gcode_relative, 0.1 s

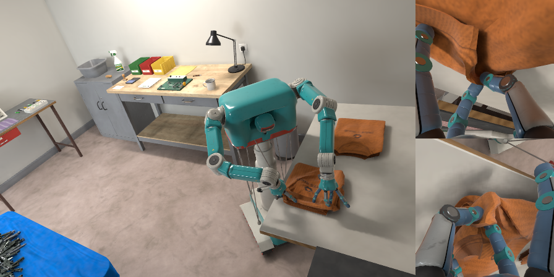R 499 -87 848, -23 35 -91, -38 82 42, 0, tips 0 -10 121, 75 0 122, 0 2 124, -75 0 122. L 658 77 851, 37 -16 -92, -55 75 -36, 0, tips 0 1 122, 76 0 122, 0 -12 122, -83 0 119. Base. Camera 1563 -469 2000, -84 7 -54, 23 94 -23

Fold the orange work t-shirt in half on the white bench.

T1 M100 (thumb) 0.0 -16.0 8.0
T1 M100 (index) 4.7 0.0 -2.1
T1 M100 (middle) 0.0 24.5 15.5
T1 M100 (ring) -4.7 0.0 -2.1
T2 G91 G1 X0.3 Y-0.1 Z-0.3
T2 M100 (thumb) 0.0 19.6 9.5
T2 M100 (index) 4.9 0.0 -3.1
T2 M100 (middle) 0.0 -19.5 13.0
T2 M100 (ring) -2.5 0.0 -1.5
